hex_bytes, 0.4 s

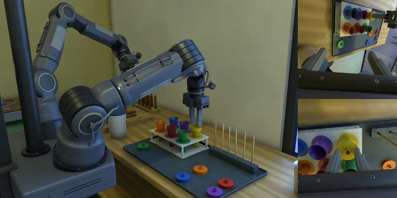R 180 458 1200, 0 100 0, 58 0 -81, 30. L -70 321 1402, 38 76 -52, 45 -65 -62, 91. Base. Camera 1380, -1 28 96, 100 4 0

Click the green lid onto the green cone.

593606748800800800BAB7FC8007FE8008008002C1800800800
